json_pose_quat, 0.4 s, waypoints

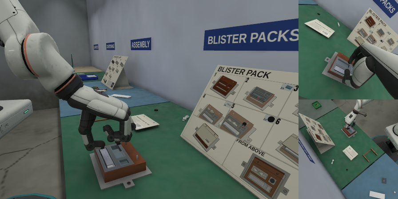R 565 -287 56, 3 3 -100, 97 23 4, 13, tips 24 42 155, 25 91 156, 9 62 105, -14 57 94, -31 55 85. Camera 589 -762 321, 17 95 -26, 98 -18 0
{"arm": {"position": [0.565, -0.287, 0.056], "rotation": [0.003, 0.620, 0.785, 0.022], "gripper": 0.013, "thumb": [0.024, 0.042, 0.155], "index": [0.025, 0.091, 0.156], "middle": [0.009, 0.062, 0.105], "ring": [-0.014, 0.057, 0.094], "little": [-0.031, 0.055, 0.085]}}

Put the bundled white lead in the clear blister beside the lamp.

{"arm": {"position": [0.670, -0.195, 0.094], "rotation": [-0.035, 0.726, 0.687, 0.010], "thumb": [0.024, 0.043, 0.155], "index": [0.024, 0.091, 0.157], "ring": [-0.014, 0.058, 0.094], "little": [-0.030, 0.056, 0.084]}}
